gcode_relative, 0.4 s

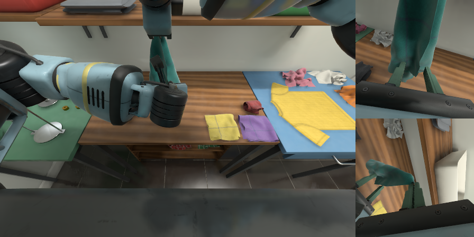R 568 37 1159, 76 0 -64, 64 0 76, 2. L 547 39 984, 88 9 -47, 10 -99 -1, 45. Base. Head 0 54. Camera 198 0 1269, 58 0 -81, 0 -100 0

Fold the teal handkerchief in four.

T1 G91 G1 X0.0 Y0.0 Z0.0 A0.0 B0.0 C0.0 S0.0
T2 G91 G1 X9.8 Y0.3 Z-3.9 A-0.3 B0.1 C0.1 S43.1
